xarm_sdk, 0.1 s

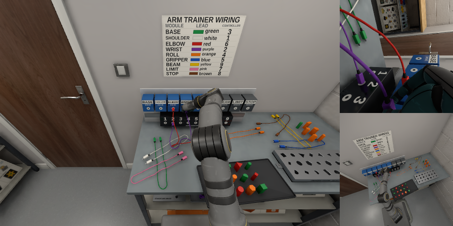R 634 58 180, 58 0 -81, 0 100 0, 2, tips 12 29 104, 13 50 105, 6 37 54. Base. Camera 26 158 667, 77 -1 -63, -1 -100 0
arm.set_servo_cartesian([634.3, 58.3, 180.4, -179.7, 35.5, -179.6])
arm.set_gripper_position(25)
arm.move_thumb(12.2, 28.7, 104.4)
arm.move_index(13.1, 50.1, 105.5)
arm.move_middle(5.9, 37.4, 54.0)
base.move(0.0, 0.0, 0.0)

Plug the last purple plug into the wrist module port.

arm.set_servo_cartesian([639.3, 57.8, 179.9, -179.7, 35.0, -180.2])
arm.set_gripper_position(0)
arm.move_thumb(13.3, 35.2, 102.5)
arm.move_index(13.7, 43.7, 103.2)
arm.move_middle(5.9, 37.4, 54.2)
base.move(0.0, 0.1, 0.0)
